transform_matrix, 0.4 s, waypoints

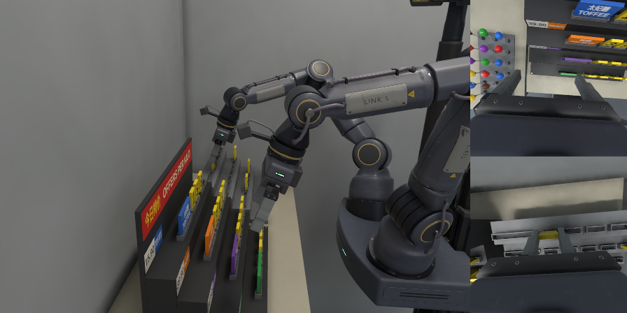R 594 -252 175, 34 0 -94, -1 -100 0, 35. L 424 332 274, 34 0 -94, 0 -100 0, 107. Base. Camera 421 1008 620, 7 -94 -33, -100 -8 2
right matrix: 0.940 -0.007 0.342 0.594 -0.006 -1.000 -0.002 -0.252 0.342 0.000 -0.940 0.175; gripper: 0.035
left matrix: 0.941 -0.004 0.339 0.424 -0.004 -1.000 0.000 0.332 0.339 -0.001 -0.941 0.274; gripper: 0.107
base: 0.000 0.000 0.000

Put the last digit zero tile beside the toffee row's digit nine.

right matrix: 0.941 -0.004 0.337 0.594 -0.005 -1.000 0.002 -0.252 0.337 -0.003 -0.941 0.185; gripper: 0.027
left matrix: 0.943 -0.003 0.334 0.424 -0.004 -1.000 0.002 0.333 0.334 -0.004 -0.943 0.274
